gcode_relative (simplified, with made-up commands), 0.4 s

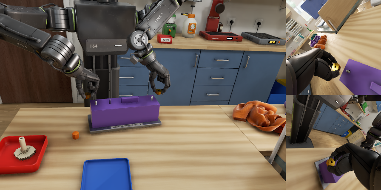R 440 -130 120, 0 -1 -100, -52 86 -1, 16, tips 12 25 104, 21 55 105, 5 53 105, -8 33 49, -18 34 44. L 459 134 122, 0 0 -100, -50 -87 0, 15, tips 12 -26 104, 20 -55 105, 5 -52 105, -8 -35 48, -18 -34 44. Base. Camera 1121 -181 481, -83 32 -47, 32 94 7

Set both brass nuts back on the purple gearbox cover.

T1 G91 G1 X10.1 Y10.7 Z-2.4 A0.2 B-0.1 C6.8 S1.3
T1 M100 (thumb) 0.1 -4.0 2.0
T1 M100 (index) -0.5 2.2 0.1
T1 M100 (middle) -0.2 1.5 0.4
T1 M100 (ring) 0.0 1.0 -0.6
T2 G91 G1 X4.2 Y-13.0 Z-4.2 A-0.2 B-0.3 C8.9 S0.0
T2 M100 (thumb) -0.1 2.8 2.1
T2 M100 (index) -0.1 -0.8 1.0
T2 M100 (middle) 0.0 -1.6 1.1
T2 M100 (ring) -0.9 -0.7 -0.8
